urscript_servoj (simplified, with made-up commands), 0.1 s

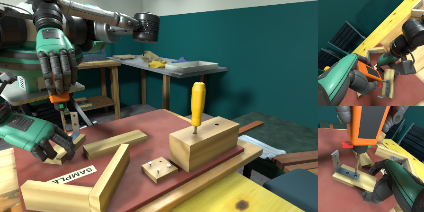R joints 80 89 -96 132 80 -25 19, 395 -180 32, -10 37 -93, 89 45 8, 58, tips 15 10 124, 24 83 126, 7 83 125, -10 40 66, -22 39 59. L joints 100 7 -79 115 57 -95 79, 367 -145 190, -1 1 -100, -91 42 1, 35, tips 15 -24 124, 21 -75 125, 4 -74 126, -13 -74 121, -28 -71 109. Torso joints 194. Base. Camera 862 -392 312, -55 76 -33, 81 59 0
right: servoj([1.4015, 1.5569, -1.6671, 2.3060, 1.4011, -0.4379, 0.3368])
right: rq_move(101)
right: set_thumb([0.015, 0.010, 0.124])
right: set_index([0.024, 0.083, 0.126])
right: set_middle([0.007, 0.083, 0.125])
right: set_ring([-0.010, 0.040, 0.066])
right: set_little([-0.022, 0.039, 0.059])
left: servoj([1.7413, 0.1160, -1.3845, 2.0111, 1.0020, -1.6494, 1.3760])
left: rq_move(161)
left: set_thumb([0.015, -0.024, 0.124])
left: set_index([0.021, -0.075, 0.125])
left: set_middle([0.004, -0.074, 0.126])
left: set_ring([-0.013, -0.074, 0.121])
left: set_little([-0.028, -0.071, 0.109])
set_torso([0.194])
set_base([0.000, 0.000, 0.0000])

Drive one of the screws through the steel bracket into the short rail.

right: servoj([1.4017, 1.5566, -1.6668, 2.3052, 1.4028, -0.4381, 0.3356])
right: set_middle([0.006, 0.084, 0.125])
right: set_little([-0.021, 0.039, 0.059])
left: servoj([1.7369, 0.1173, -1.3885, 2.0108, 1.0022, -1.6460, 1.3751])
left: rq_move(201)
left: set_thumb([0.016, -0.065, 0.105])
left: set_index([0.020, -0.054, 0.120])
left: set_middle([0.005, -0.056, 0.119])
left: set_ring([-0.012, -0.066, 0.120])
set_base([0.000, 0.000, 0.0003])
